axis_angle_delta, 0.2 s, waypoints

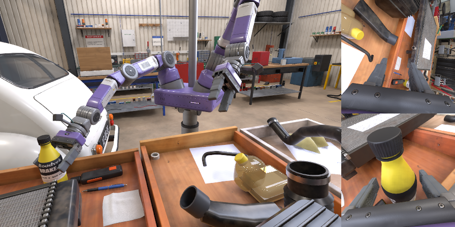R 818 -144 93, 88 17 -45, 18 -98 -1, 94. L 525 315 281, 79 -5 -61, 54 -41 73, 50. Camera 1063 447 443, -82 -46 -34, -48 88 -2

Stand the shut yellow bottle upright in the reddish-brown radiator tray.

right position: -2.4 -0.5 1.5; rotation: -0.36 -0.36 0.86 0.8
left position: 0.0 0.0 0.0
